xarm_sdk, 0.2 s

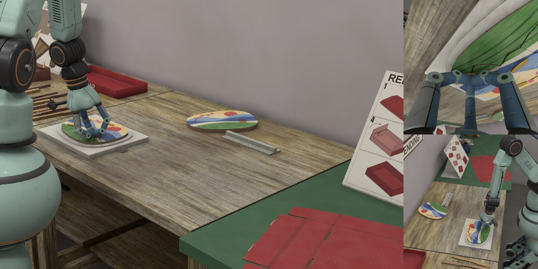R 287 163 30, 18 -16 -97, 94 32 12, 0, tips 0 -7 131, 5 4 131, -7 3 132. Base. Camera -548 -1307 660, 60 72 -35, 77 -64 1
arm.set_servo_cartesian([286.9, 162.6, 30.3, 173.0, 11.7, 107.2])
arm.set_gripper_position(0)
arm.move_thumb(0.0, -6.7, 131.1)
arm.move_index(4.8, 4.0, 131.2)
arm.move_middle(-7.1, 3.0, 132.4)
base.move(0.0, 0.0, 0.0)

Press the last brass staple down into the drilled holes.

arm.set_servo_cartesian([289.1, 163.0, 28.3, 173.1, 12.1, 106.5])
arm.move_thumb(0.0, -1.9, 128.7)
arm.move_index(-5.0, -2.8, 125.3)
arm.move_middle(4.6, -2.2, 125.0)
base.move(0.1, 0.0, 0.0)
